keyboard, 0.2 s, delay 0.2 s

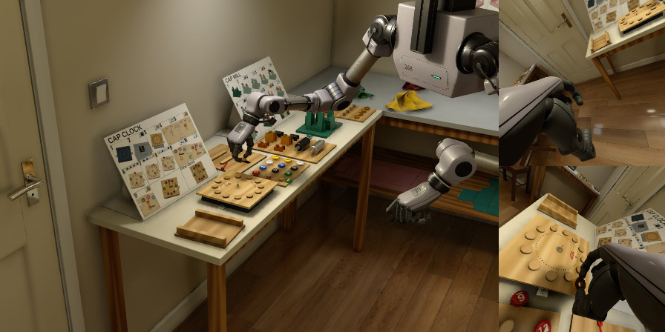R -26 949 2079, 0 100 0, -72 0 -70, 10, tips 15 28 109, 22 60 109, 5 45 63, -12 42 56, -28 40 51. L 438 864 1464, 0 100 0, 100 0 1, 28, tips 16 -17 109, 24 -76 110, 5 -43 74, -11 -40 66, -27 -38 59. Base. Camera 1037, 0 42 91, 100 0 0

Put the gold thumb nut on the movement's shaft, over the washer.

R> a7 f13 s46 q9 x10 L> x1
